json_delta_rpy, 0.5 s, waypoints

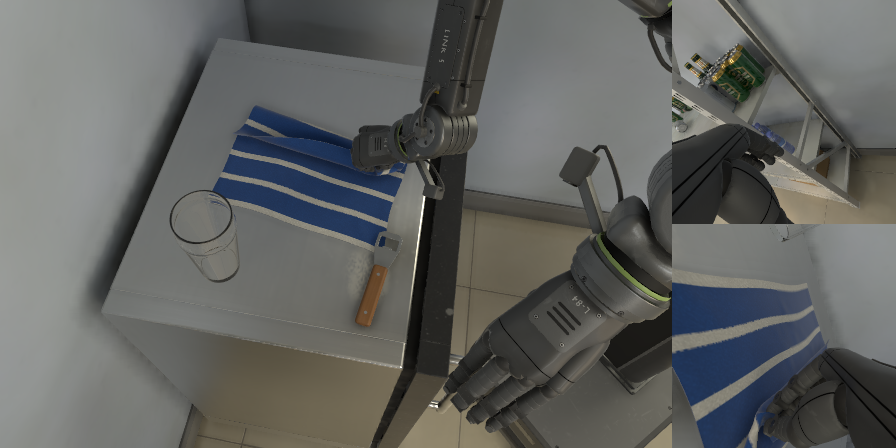R 395 -452 32, -32 -29 -90, 78 -62 -8, 0, tips 13 31 105, 18 43 105, 4 43 106, -10 38 103, -23 39 92. L 564 -73 320, 0 0 -100, -100 0 0, 81, tips 13 10 103, 18 -89 104, 3 -90 105, -11 -90 102, -24 -88 86. Camera 758 -43 775, -29 -41 -87, -83 56 1

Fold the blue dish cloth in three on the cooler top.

{"right": {"position": {"x": 23.2, "y": 18.5, "z": -1.8}, "rotation": {"roll": -2.2, "pitch": 2.8, "yaw": -4.1}, "thumb": {"thumb_x": -0.1, "thumb_y": 9.6, "thumb_z": -2.8}, "index": {"index_x": -0.4, "index_y": -5.3, "index_z": -1.5}, "middle": {"middle_x": 0.2, "middle_y": -3.2, "middle_z": -1.7}, "ring": {"ring_x": 0.0, "ring_y": -0.1, "ring_z": 0.0}, "little": {"little_x": 0.2, "little_y": 0.9, "little_z": 0.0}}, "left": {"position": {"x": 0.6, "y": 0.4, "z": -0.3}, "rotation": {"roll": -0.1, "pitch": 0.0, "yaw": 0.0}}}
